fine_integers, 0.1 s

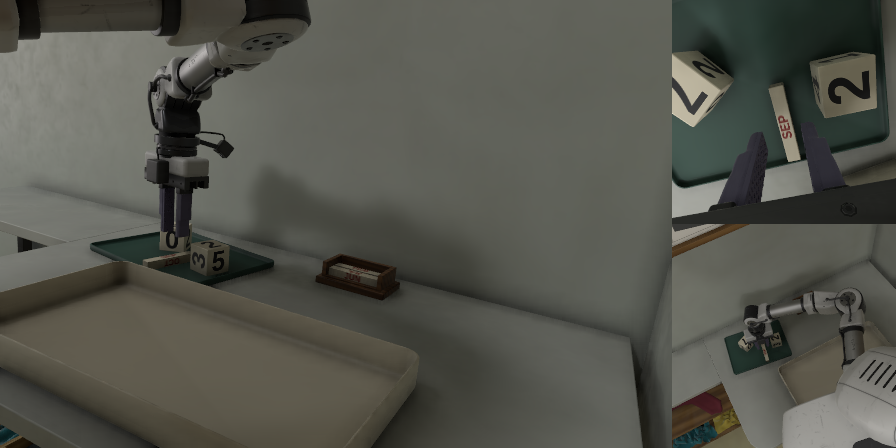R 718 199 69, 0 -1 -100, -1 -100 1, 31. Base. Camera 203 -515 299, 78 58 -23, 61 -79 10
71789,19919,6860,31338,-169,-70,3117,0,0,0

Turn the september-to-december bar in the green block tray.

71775,19917,6909,31340,-220,-63,3117,-19,-12,0
